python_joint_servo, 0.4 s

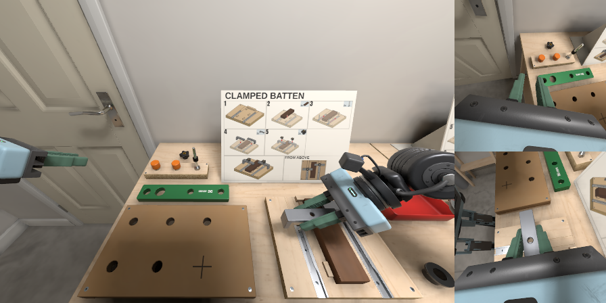R joints 111 73 -79 133 -64 56 -41, 376 -168 97, -2 71 -71, 100 3 1, 25. L joints 106 91 -57 133 -95 62 25, 469 350 184, 66 -25 -71, -36 -93 0, 24. Torso joints 362. Base. Head 0 40. Camera 215 0 422, 77 0 -64, 0 -100 0
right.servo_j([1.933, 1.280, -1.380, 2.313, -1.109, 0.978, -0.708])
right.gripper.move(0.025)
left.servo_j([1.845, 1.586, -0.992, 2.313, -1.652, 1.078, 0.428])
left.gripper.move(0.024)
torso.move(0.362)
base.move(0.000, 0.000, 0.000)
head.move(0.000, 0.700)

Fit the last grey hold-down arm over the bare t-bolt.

right.servo_j([1.916, 1.282, -1.387, 2.311, -1.123, 0.967, -0.720])
right.gripper.move(0.000)
head.move(-0.001, 0.698)
